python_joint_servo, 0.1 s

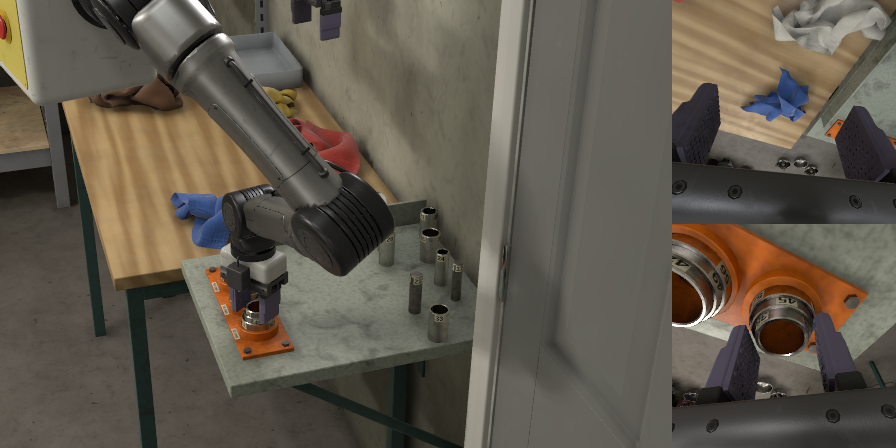R joints 32 47 -100 119 26 -71 65, 205 -186 58, 0 0 -100, 40 -92 0, 46. L joints 61 40 -63 92 68 -98 46, 563 239 329, 0 0 -100, 0 -100 0, 94. Torso joints 566. Camera -450 -1513 1057, 45 74 -50, 86 -51 1
right.servo_j([0.553, 0.813, -1.739, 2.079, 0.453, -1.236, 1.134])
right.gripper.move(0.046)
left.servo_j([1.073, 0.691, -1.107, 1.606, 1.195, -1.705, 0.800])
left.gripper.move(0.094)
torso.move(0.566)

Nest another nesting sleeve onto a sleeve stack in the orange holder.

right.servo_j([0.567, 0.820, -1.743, 2.097, 0.461, -1.245, 1.137])
right.gripper.move(0.052)
